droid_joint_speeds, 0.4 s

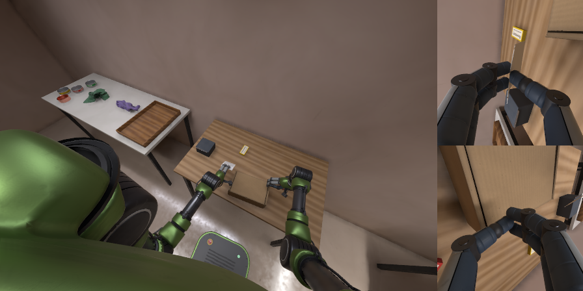R joints 0 12 77 2 -89 -90, 542 -127 139, 0 67 -75, 0 75 67, 0, tips 0 -4 144, 12 4 146, -12 4 146. L joints -10 -17 106 -1 -63 6, 522 150 184, 91 -10 -41, -41 1 -91, 0, tips 0 6 144, 12 -6 146, -12 -6 147. Torso joints 809. Base. Camera 101 28 1007, 55 23 -80, 39 -92 0

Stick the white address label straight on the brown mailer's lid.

[0.00, 0.00, 0.00, 0.00, 0.00, 0.00, 1.00, 0.000, 0.000, 0.000, 0.000, 0.000, 0.000, 0.000, 0.000, 0.000, -0.84, 0.14, -0.11, -0.35, -0.18, 0.94, 1.00, 0.000, 0.000, 0.000, 0.000, 0.000, 0.000, 0.000, 0.000, 0.000, 0.000, 0.000, 0.000, 0.000]
